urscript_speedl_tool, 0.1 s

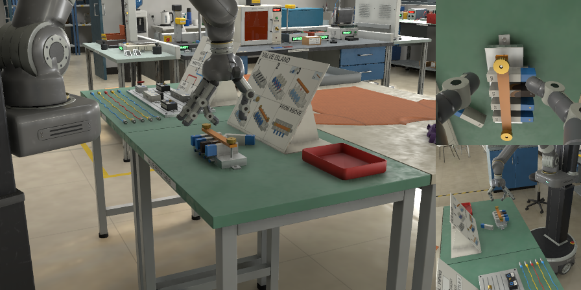R 19 338 1424, 5 100 4, -95 7 -31, 57, tips 0 -48 176, 30 121 160, 0 32 178, -30 121 160. Camera 1289, 0 29 96, 100 1 0

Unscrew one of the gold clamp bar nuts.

speedl(in_tool([-0.009, -0.021, 0.050, -0.08, 0.07, 0.55]), a=5)
rq_move(180)
set_thumb([0.000, 0.034, 0.001])
set_index([0.000, 0.000, 0.000])
set_middle([0.000, 0.000, 0.000])
set_ring([0.000, 0.000, 0.000])
